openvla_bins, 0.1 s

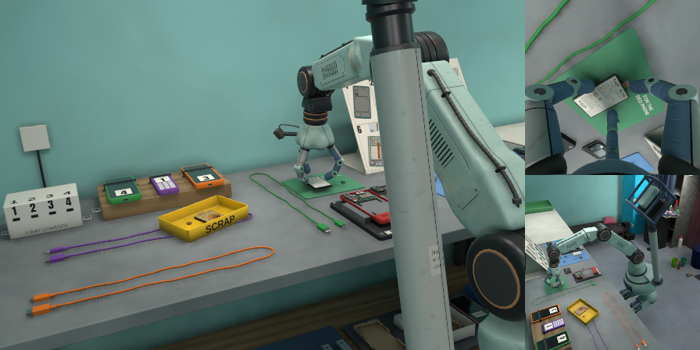R 131 5 1272, 1 91 42, 63 -34 70, 56, tips 0 -36 137, 31 18 137, -31 18 137. Base. Camera 440, -6 -95 -32

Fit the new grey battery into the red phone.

128 129 128 128 128 128 100 128 128 128 128 128 128 128 128 128 128 128 128
